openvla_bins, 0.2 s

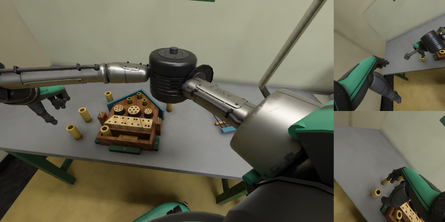R -361 6 437, -5 67 74, -24 -73 64, 51, tips 15 13 125, 24 80 126, 6 80 126, -10 40 66, -22 39 60. L -469 -8 125, -4 67 74, 31 71 -62, 96, tips 15 12 123, 21 -106 124, 4 -106 125, -13 -107 122, -28 -104 102. Base. Head -28 43. Camera 504, 4 -67 -74

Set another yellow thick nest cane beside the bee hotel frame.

128 134 135 127 128 128 122 128 130 128 128 126 128 128 126 128 128 128 128 128 128 128 128 128 128 128 128 128 255 128 128 128 128 128 128 128 128 128 128 128 128 128 128 128 128 128 128 128 128
